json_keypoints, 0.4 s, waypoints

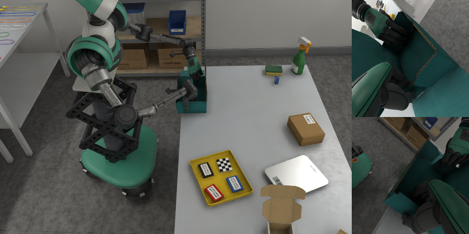R 468 -135 779, 0 -11 -99, -4 99 -11, 21, tips 17 32 123, 21 68 125, 4 68 125, -12 76 122, -28 85 109. L 519 87 787, 35 1 -94, -3 100 0, 0, tips 16 -44 123, 16 -55 126, 6 -45 62, -10 -43 56, -22 -42 51. Base. Camera 534 -1372 1917, -8 71 -70, 100 5 -6
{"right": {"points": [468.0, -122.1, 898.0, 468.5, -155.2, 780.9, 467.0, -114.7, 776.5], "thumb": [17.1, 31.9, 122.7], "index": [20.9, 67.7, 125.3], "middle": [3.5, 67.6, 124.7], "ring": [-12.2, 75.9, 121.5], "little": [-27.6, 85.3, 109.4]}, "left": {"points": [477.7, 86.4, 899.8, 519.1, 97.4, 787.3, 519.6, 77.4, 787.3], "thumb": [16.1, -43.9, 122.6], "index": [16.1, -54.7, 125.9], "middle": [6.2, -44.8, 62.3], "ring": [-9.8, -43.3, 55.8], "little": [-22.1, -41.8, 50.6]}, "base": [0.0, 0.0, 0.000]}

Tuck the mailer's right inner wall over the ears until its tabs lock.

{"right": {"points": [467.6, -128.0, 892.9, 467.5, -147.7, 774.0, 466.5, -124.0, 772.4], "thumb": [15.5, 49.3, 116.5], "index": [20.4, 55.3, 121.7], "middle": [4.5, 62.2, 123.2], "ring": [-12.2, 71.3, 120.5], "little": [-28.2, 83.9, 109.4]}, "left": {"points": [478.2, 86.7, 894.6, 518.9, 98.1, 781.8, 519.5, 78.1, 781.8], "thumb": [21.0, -77.0, 102.7], "index": [24.6, -16.3, 102.1], "middle": [6.2, -44.7, 62.3], "ring": [-10.0, -42.7, 55.6], "little": [-21.8, -41.8, 50.6]}, "base": [-0.2, -0.5, 0.000]}
